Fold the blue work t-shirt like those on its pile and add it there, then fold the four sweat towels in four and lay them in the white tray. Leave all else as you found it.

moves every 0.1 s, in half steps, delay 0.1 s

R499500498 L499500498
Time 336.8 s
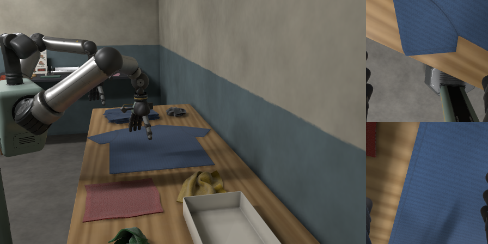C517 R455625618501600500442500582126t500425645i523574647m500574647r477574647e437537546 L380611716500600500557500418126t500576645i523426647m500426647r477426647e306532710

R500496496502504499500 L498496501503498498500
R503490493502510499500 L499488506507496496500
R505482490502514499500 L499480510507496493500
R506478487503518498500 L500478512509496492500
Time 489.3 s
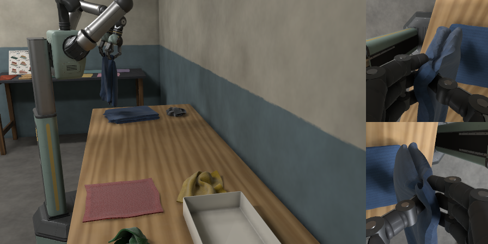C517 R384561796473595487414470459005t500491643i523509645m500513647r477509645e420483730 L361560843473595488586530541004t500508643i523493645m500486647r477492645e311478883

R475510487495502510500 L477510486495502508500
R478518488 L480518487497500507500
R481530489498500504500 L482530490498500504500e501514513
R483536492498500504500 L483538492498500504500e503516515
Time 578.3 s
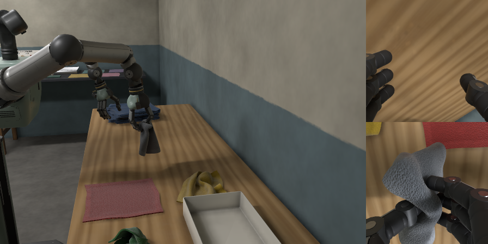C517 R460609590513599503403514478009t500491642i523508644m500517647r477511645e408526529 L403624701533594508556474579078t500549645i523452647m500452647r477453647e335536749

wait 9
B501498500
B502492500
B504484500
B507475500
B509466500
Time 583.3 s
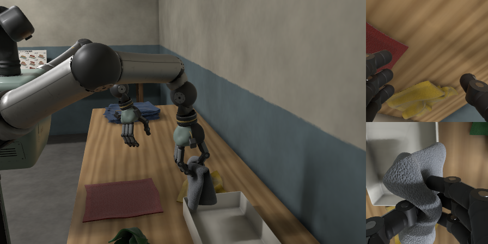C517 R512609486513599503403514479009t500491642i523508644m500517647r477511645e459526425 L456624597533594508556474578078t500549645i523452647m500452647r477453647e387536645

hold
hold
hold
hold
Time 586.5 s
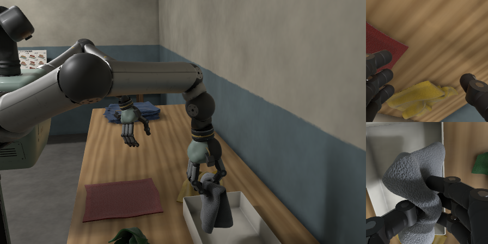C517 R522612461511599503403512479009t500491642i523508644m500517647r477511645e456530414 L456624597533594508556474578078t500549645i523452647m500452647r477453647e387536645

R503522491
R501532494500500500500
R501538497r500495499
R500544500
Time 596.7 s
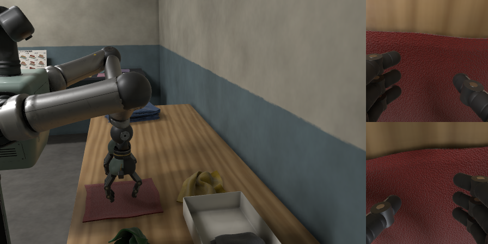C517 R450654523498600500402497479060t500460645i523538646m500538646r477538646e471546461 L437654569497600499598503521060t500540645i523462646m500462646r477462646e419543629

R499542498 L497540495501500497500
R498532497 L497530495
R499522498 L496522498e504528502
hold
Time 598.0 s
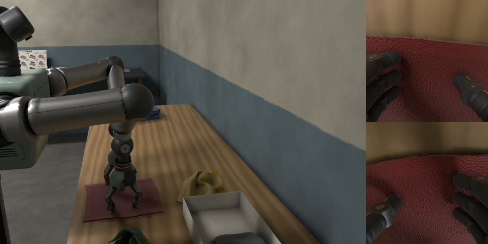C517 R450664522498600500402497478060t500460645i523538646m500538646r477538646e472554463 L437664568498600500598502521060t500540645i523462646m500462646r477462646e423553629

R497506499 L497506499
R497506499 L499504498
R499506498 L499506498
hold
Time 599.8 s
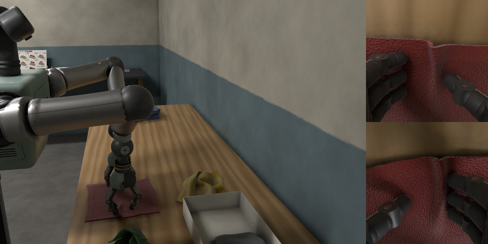C517 R450665523498600500402498478039t500474643i523531646m500531646r477530646e472555464 L437665568499600500598501521039t500527643i523470646m500470646r477470646e423554629

Rt500504500i500495500 L500504500t500497500m500505500r500505500
Rt500500501m500496500r500497500 Lt500500501i500503500
R499504498 Lt500502502
R499506498t500497502 L500504500t500503502i500501501m500501501
Rt500497502i500499501m500500501r500499501 L500506500
Rt500497502 Lr500501501
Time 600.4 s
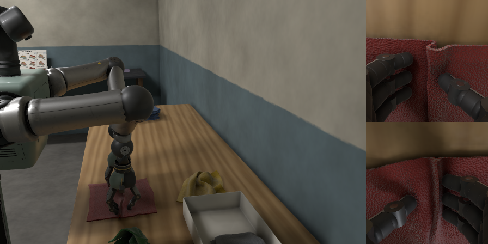C517 R449665523497600500402497478029t500478643i523525645m500525646r477525646e472555464 L437665568498600500598502521029t500522643i523476646m500475646r477475646e423554629

Rt500496502i500500501m500501501r500501501 L500504500t500504501i500499500m500500501r500500501
Rt500494501i500502500m500502500r500502500 Lt500506501i500498500m500498500r500498500
Rt500493501i500503500m500503500r500503500 Lt500507501i500496500m500497500r500497500
Rt500493501m500503500 Lr500496500
R499504498t500493502i500503501m500503501r500503501 Lt500506502i500496501m500497501
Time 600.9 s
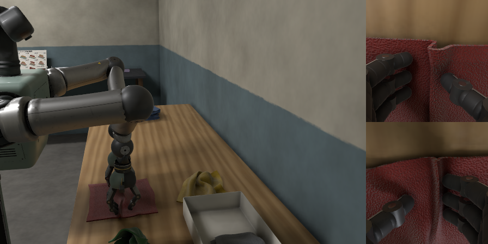C517 R450665523497600500402497478033t500475644i523526646m500526646r477526646e472555464 L437665568498600500598502521034t500526644i523474646m500474646r477474646e423554629

Rt500497502i500500501m500500501r500500501 Lt500502501i500500501m500500501r500500501
Rt500501500 Lt500499500r500501500
R499506498t500506499i500497500m500497500r500497500 Lt500493499i500504500m500503500r500504500
Rt500511498i500495499m500494499r500494499 Lt500487497i500507499m500506499r500507499
Rt500511497i500494498 Lt500487496i500507498m500507498
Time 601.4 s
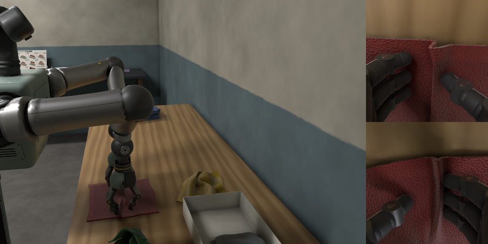C517 R450665523498600500402498478033t500475644i523526647m500526647r477526647e472555464 L437665568499600500598502521032t500524644i523474646m500475646r477475646e423554629

Rt500512496i500492498m500492498r500492498 Lt500488496i500507498m500508498r500507498
Rt500510497i500493499m500493498r500493498 Lt500491498i500506499m500507499r500507499
Rt500508498i500494500m500493499r500494499 Li500505500
Ri500496500r500496500 Lt500496500i500504500m500504500r500504500
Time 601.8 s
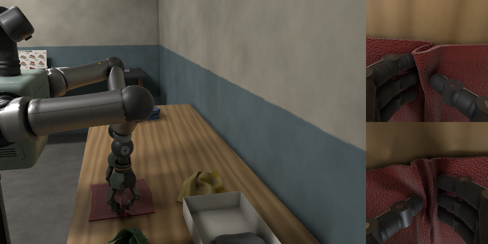C517 R450665523497600500402497478013t500488641i523519645m500518645r477518645e472555464 L437665568498600500598502521012t500512640i523482645m500482645r477482645e423554629

R499504498t500501501 L500504500t500499501
R499506498t500498502m500499500 Lt500502502i500501501m500502501r500501501
Rt500497503i500500501m500499501r500500501 Lt500503502i500500501m500501501r500500501
Rt500496502m500500501 L500506500t500504502i500499501m500500501
Lt500504502r500499501
Rt500498501m500499500r500499500 L500504500t500505503i500499501m500499501
Rt500503500i500497500m500497500r500497500 Lt500503502
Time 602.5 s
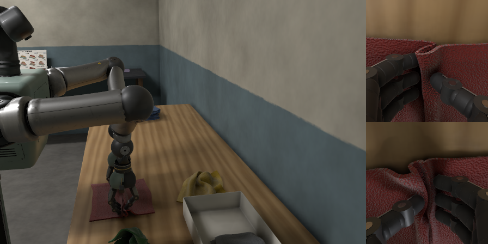C517 R449665522497600500402497478011t500488642i523516645m500516646r477516645e472555464 L437665568498600500598502521012t500513643i523484646m500484646r477484646e423554629

Rt500508498i500495499m500494499r500495499 Lt500497500i500501500m500502500r500502500
R502504499r500495499 Lt500492497i500504499m500505499r500505499
Rt500508497i500495499m500494498r500495499 Lt500490496i500506498m500506498r500506498
R499506498t500508497i500495499m500493498r500495499 Lt500490496i500506498m500506498r500506498
Ri500495499m500492498 Li500505499m500506499
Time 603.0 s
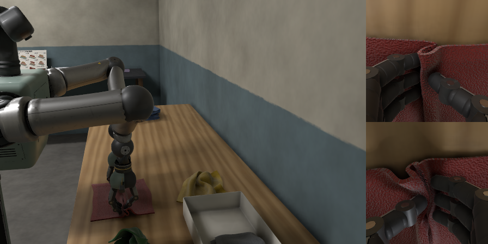C517 R450665523497600500402497478006t500491642i523513645m500516646r477512645e472555464 L437665568498600499598502521007t500510642i523487645m500485645r477487645e423554629

Rr500496499 Lt500493497r500504499
Rt500507497i500496499m500492498 Lt500493497
Ri500496499 Lm500507498r500504499
Rm500492498 Lt500493497i500502500
hold
Rt500508497
Rr500497499 Lt500492497r500504499
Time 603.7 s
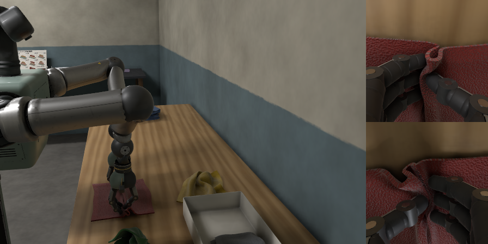C517 R450665523497600500402497478005t500492642i523511645m500515646r477509645e472555464 L437665568498600499598502521005t500508642i523492644m500485646r477489645e423554629

R499502498i500496499m500491498 L498502501
R499496498 L498496501
R499488498 L498488501i500502499m500508498
R499480498501502497500t500508497i500496499m500491497r500497500 L497478499
R499470498m500491497 L499468498t500492497r500503499
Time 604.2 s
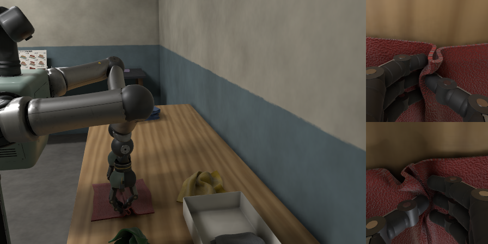C517 R450664523497600500402497478003t500493642i523509645m500514647r477508644e472554463 L437664568498600500598502521003t500507642i523492644m500485646r477491645e423554629

R499462498501500497500i500497499r500496499 L499462498501500497500m500508498
R497458499t500509496i500497499m500490496 L499460498
R499458498 L499458498i500502500m500509497r500503499
R499458498r500496499 L500458500501500502500t500492496
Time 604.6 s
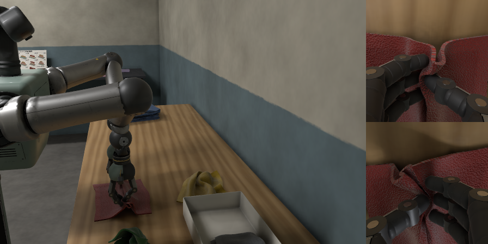C517 R450656523499600500402499479003t500494642i523507644m500514647r477508645e471549462 L437656568500600500598500521003t500506642i523493644m500485646r477492644e420549630

R500458500m500489497 L500458500499500503500
R500458500499500503500 L500458500499500506500m500510497e487468501
R497458499499500506500 L500458500r500503499
R496458498499500506500t500509496i500497500m500489496 L502456499499500503500
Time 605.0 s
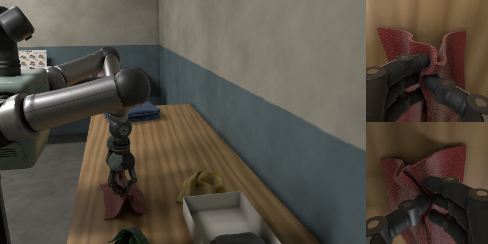C517 R450646523499600500402499479003t500494642i523506644m500514647r477507645e470543459 L437646568498600499598502521003t500506642i523494644m500486646r477493644e417542631

R498458497498500504500e492470491 L502458499500500504500t500491496i500501500
R499462498498500504500e491470494 L500462500500500504500
R499466498t500510496r500496499 L500466500499500503500
R497474499499500503500i500498499 L500474500499500503500
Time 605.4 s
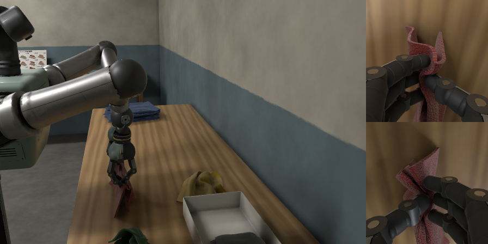C517 R449637522495600499402495479002t500494643i523505645m500514647r477507645e469537457 L438637568495600499598505521003t500506643i523494644m500486647r477493644e415537631

R497482499m500488496r500496498 L499482498499500503500
R499490498t500510495i500497499r500495498 L501490497i500502500
L500496500
hold
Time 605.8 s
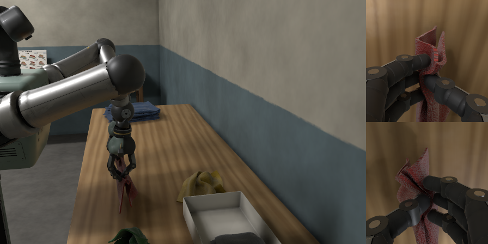C517 R449633522494600499402494479002t500494643i523505645m500514648r477506645e468534456 L438633568493600499598507521003t500506643i523495644m500485647r477493644e413535631

L497500499i500501499m500511497r500504499
hold
hold
Rm500487495 Lt500490495
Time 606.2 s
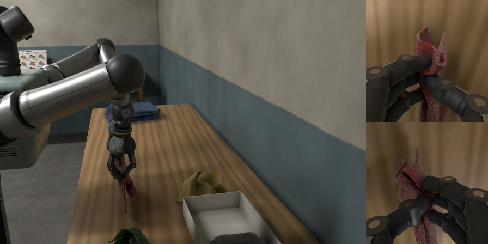C517 R449633522494600499402494479002t500494643i523505645m500514648r477506645e468534456 L438633568493600499598507521002t500506643i523496644m500486647r477493645e413534631

hold
hold
hold
hold
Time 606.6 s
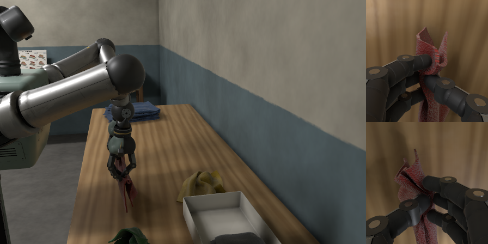C517 R449633522494600499402494479002t500494643i523505645m500514648r477506645e468534456 L438633568493600499598507521002t500506643i523496644m500486647r477494645e413534631

hold
hold
hold
hold
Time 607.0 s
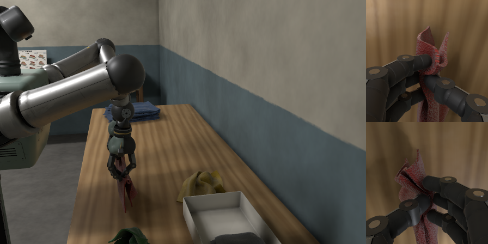C517 R449633522494600499402494479002t500494643i523505645m500514648r477506645e468534456 L438633568493600499598507521002t500506643i523496644m500486647r477494645e413534631

hold
hold
hold
hold
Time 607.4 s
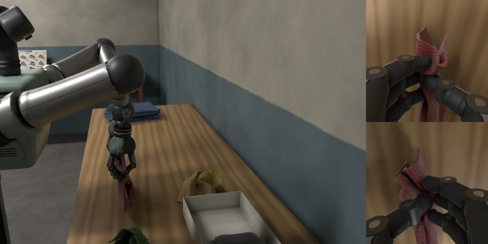C517 R449633522494600499402494479002t500494643i523505645m500514648r477506645e468534456 L438633568493600499598507521002t500506643i523496644m500486647r477494645e413534631

hold
hold
hold
hold
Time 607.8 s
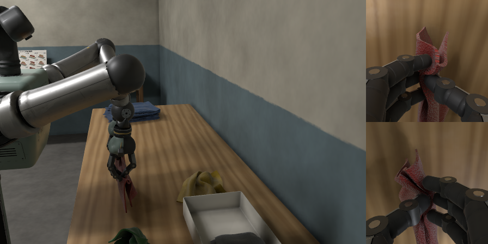C517 R449633522494600499402494479002t500494643i523505645m500514648r477506645e468534456 L438633568493600499598507521002t500506643i523496644m500486647r477494645e413534631

hold
hold
hold
hold
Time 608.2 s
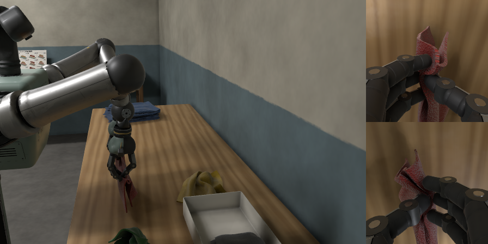C517 R449633522494600499402494479002t500494643i523505645m500514648r477506645e468534456 L438633568493600499598507521002t500506643i523496644m500486647r477494645e413534631

hold
hold
hold
hold
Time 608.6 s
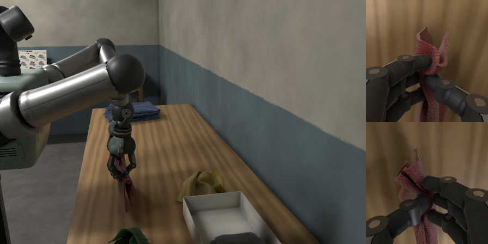C517 R449633522494600499402494479002t500494643i523505645m500514648r477506645e468534456 L438633568493600499598507521002t500506643i523496644m500486647r477494645e413534631

hold
R492504498501500502500 L494506499
R485508495499500503500 L489510498499500503500
R482514495498500504500 L487516494499500506500
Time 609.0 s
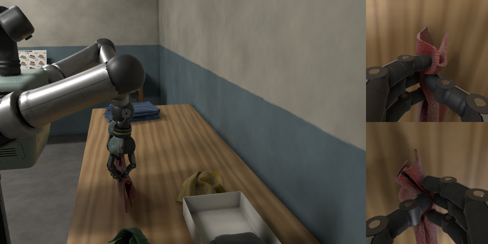C517 R449633522493600499403493479002t500494643i523505645m500514648r477506645e468535456 L438633568493600499598507521002t500506643i523496644m500486647r477494645e413535631

R483518496499500506500 L490520495499500506500
R497524499498500508500 L502526499497500507500i500501500
R513526501498502508500 L517526504498500508500
R527528504499500510500 L528526506499500510500
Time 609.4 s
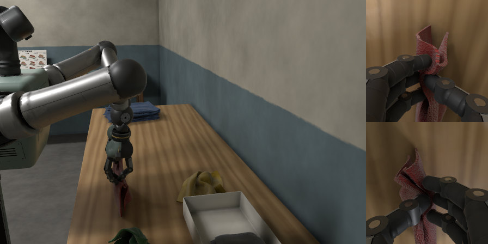C517 R446637522489599498403489479002t500494643i523505645m500514648r477505645e469538457 L437637567489599497597511521002t500506643i523496644m500486647r477494645e415538631

R535526506499500510500t500510495 L534526509498500508500
R535526506498500508500 L534526509498500508500e520510487
R530526506497500507500 L530524506497500507500
R529526505499500506500 L529524508499500506500
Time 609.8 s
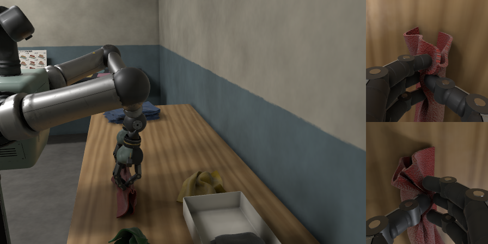C517 R453643523482598496404481479002t500494643i523505645m500514648r477505645e470543458 L443643569481598496596519521002t500506643i523496644m500486647r477494645e420541628

R529526505500500507500 L529526508499500506500m500511496
R531526504499500506500 L530526506499500506500
R529526505499500506500 L530526506499500506500
R530526506499500506500 L530526506499500506500
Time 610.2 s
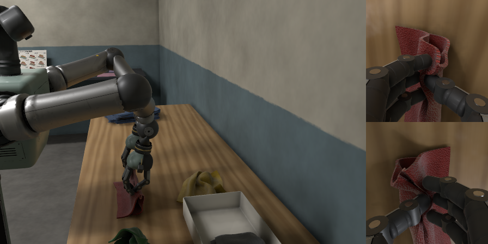C517 R460648525476597495405476480002t500494643i523504645m500514648r477505645e471547461 L450649571476597494595524520002t500506643i523496644m500486647r477494645e424545625

R530526506498500508500 L530526506500500507500
R529526505498500508500t500510495 L530524506500500507500
R531526504500500507500 L529524508499500506500
R529526505499500506500 L529524508499500506500
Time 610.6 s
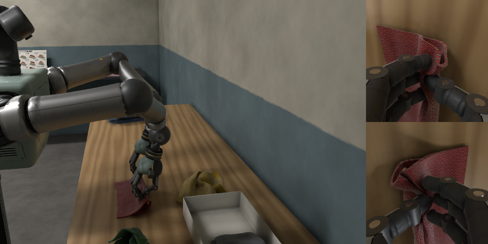C517 R467654526471595494407470480002t500495643i523505645m500514648r477505645e471552466 L457654572471595494593530520002t500506643i523496644m500486647r477494645e430548620

R529524505497500507500 L529524508500500507500
R527522504497500507500 L526522507500500507500
R521520503499500506500 L522518505499498506500
R516514502499500503500 L515512505499498503500
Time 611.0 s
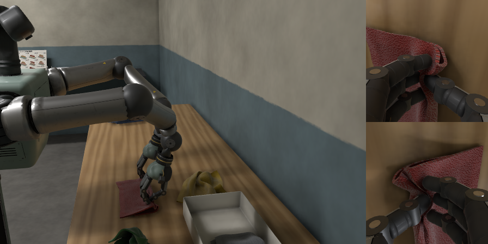C517 R474659528465593493409464480002t500495643i523505645m500514648r477505645e471556473 L464659573465593493591535520002t500506643i523496644m500486647r477494645e435553614

R511508502499502503500 L509508503499500503500
R504504500 L504504502
R501502497500500500500
hold
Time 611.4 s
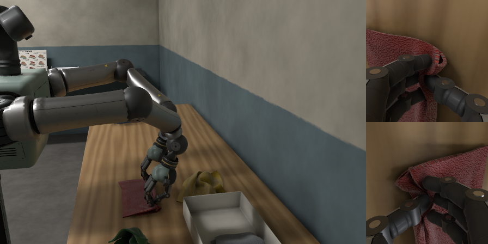C517 R476661528463593492409462481002t500495643i523505645m500515648r477505645e470558476 L466661574463593492590538520002t500505643i523496644m500486647r477494645e437555611

L497500499
Rm500487495
R502500499t500505497i500500499m500490496r500499499 L500500500t500495498i500498501m500509497r500501500
R504500500t500499501i500503501m500493498r500502501 L504500502t500502501i500495502m500506499r500498501
R504500500t500490502i500509502m500499498r500508501 L506498501t500510502i500490502m500500499r500492501
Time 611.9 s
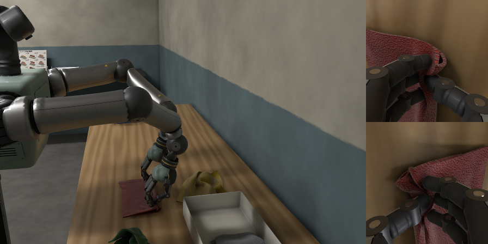C517 R477661528463593492409462481002t500495643i523505645m500515648r477506645e470558476 L467661574463593492590538520002t500506643i523496644m500486647r477493645e437555611

R507498500t500493502i500506502m500496498r500505501 L507498500t500507502i500494502m500503499r500496501
R507498500t500490501i500507501m500500498r500507500 L507498500t500510502i500494501m500499499r500494501
R506498501t500496501i500502501m500500499r500502501 L507498500t500505501i500498501m500500499r500498501
R506496501t500495500i500504500m500504500r500504500 L508496502t500506500i500495500m500496500r500495500
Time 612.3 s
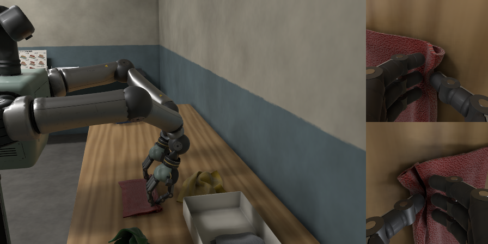C517 R478661529463593492409462481008t500487645i523512647m500512646r477512646e470558477 L468661575463593492590538520008t500513645i523488646m500487647r477488646e438555609

R508494502t500498500i500502500m500503501r500502500 L508494502t500501500i500498500m500499500r500499500
R508492502t500495500i500505500m500505501r500505500 L507492500t500503500i500495500m500496501r500496500
R506490501t500498500i500502500m500502500r500502500 L507488500t500501500i500498500m500498500r500499500
R506482501t500496500i500504500m500504500r500504500 L506480501t500505500i500495500m500495500r500495500
